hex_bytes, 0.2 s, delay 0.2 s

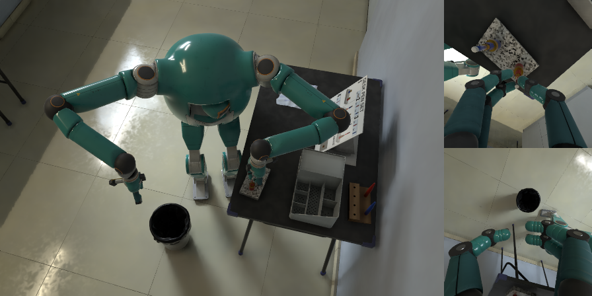R -356 1332 615, 0 100 0, -22 0 98, 21, tips 0 -20 129, 12 19 130, -12 18 130. L 96 1336 675, -4 100 4, 33 5 -94, 3, tips 0 8 145, 12 -16 147, -12 -9 147. Base. Camera 2178, -2 85 52, 100 2 0

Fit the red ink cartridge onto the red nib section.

800800800800800800D49800800800800800800800800800800800800800800800D9E80085E7FF8007C98008007B37FF800800800
